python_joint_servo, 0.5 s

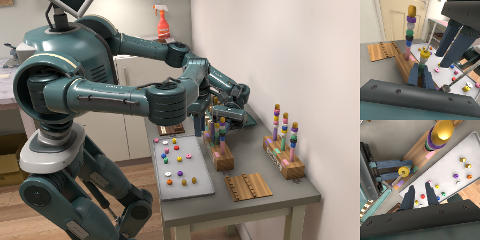R joints 90 21 -95 101 -91 85 -81, 416 -28 897, 0 0 -100, -32 -95 0, 27. L joints 72 19 -96 57 -24 72 -105, 472 -27 866, -44 -83 -34, -88 47 0, 11. Torso joints 359. Base. Camera 423 -1051 1478, -6 88 -47, 100 4 -6
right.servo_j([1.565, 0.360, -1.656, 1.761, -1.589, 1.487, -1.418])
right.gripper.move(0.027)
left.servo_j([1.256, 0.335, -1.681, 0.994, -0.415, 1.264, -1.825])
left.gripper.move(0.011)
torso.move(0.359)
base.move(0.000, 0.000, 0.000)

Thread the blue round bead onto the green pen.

right.servo_j([1.525, 0.392, -1.684, 1.907, -1.653, 1.460, -0.934])
left.gripper.move(0.000)
